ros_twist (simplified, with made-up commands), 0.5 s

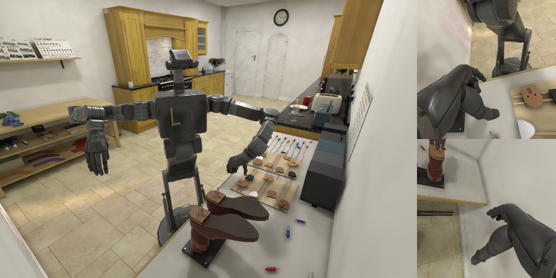R 299 -399 326, 0 0 -100, 100 1 0, 96, tips 15 -12 123, 21 106 124, 4 106 125, -13 107 122, -28 104 102. L 350 206 169, -10 15 -98, 62 79 6, 50, tips 15 -2 125, 15 -91 125, 6 -43 74, -10 -41 66, -21 -39 60. Base. Camera 1094 -216 778, -85 30 -44, 34 94 0

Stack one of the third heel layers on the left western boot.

right_twist: {linear: {x: -0.001, y: 0.001, z: 0.001}, angular: {x: 0.00, y: 0.00, z: 0.00}}
right_gripper: {position: 0.096}
right_thumb: {thumb_x: 0.000, thumb_y: 0.000, thumb_z: 0.000}
right_index: {index_x: 0.000, index_y: 0.000, index_z: 0.000}
right_middle: {middle_x: 0.000, middle_y: 0.000, middle_z: 0.000}
right_ring: {ring_x: 0.000, ring_y: 0.000, ring_z: 0.000}
right_little: {little_x: 0.000, little_y: 0.000, little_z: 0.000}
left_twist: {linear: {x: -0.110, y: 0.133, z: -0.149}, angular: {x: 0.01, y: 0.16, z: -0.65}}
left_gripper: {position: 0.051}
left_thumb: {thumb_x: 0.000, thumb_y: 0.000, thumb_z: 0.000}
left_index: {index_x: 0.000, index_y: 0.000, index_z: 0.000}
left_middle: {middle_x: 0.000, middle_y: 0.000, middle_z: 0.000}
left_ring: {ring_x: 0.000, ring_y: 0.000, ring_z: 0.000}
left_little: {little_x: 0.000, little_y: 0.000, little_z: 0.000}
cmd_vel: {linear: {x: 0.000, y: 0.000}, angular: {z: 0.000}}
